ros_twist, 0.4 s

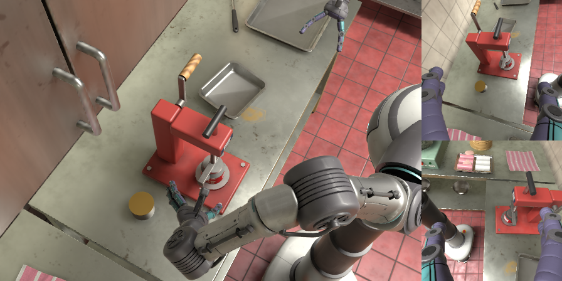R 324 -171 539, -3 81 -59, 98 15 15, 83, tips 0 -50 96, 8 49 97, -8 49 97. L 326 351 583, 42 -66 -63, -91 -29 -30, 83, tips 0 50 96, 8 -49 97, -8 -49 97. Camera 127 614 1403, 26 -41 -88, -83 -56 2

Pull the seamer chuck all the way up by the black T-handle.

right_twist: {linear: {x: -0.001, y: 0.000, z: -0.102}, angular: {x: 0.00, y: 0.00, z: 0.00}}
right_gripper: {position: 0.083}
right_thumb: {thumb_x: 0.000, thumb_y: 0.000, thumb_z: 0.000}
right_index: {index_x: 0.000, index_y: 0.000, index_z: 0.000}
right_middle: {middle_x: 0.000, middle_y: 0.000, middle_z: 0.000}
left_twist: {linear: {x: 0.000, y: 0.000, z: -0.100}, angular: {x: 0.00, y: 0.00, z: 0.00}}
left_gripper: {position: 0.083}
left_thumb: {thumb_x: 0.000, thumb_y: 0.000, thumb_z: 0.000}
left_index: {index_x: 0.000, index_y: 0.000, index_z: 0.000}
left_middle: {middle_x: 0.000, middle_y: 0.000, middle_z: 0.000}
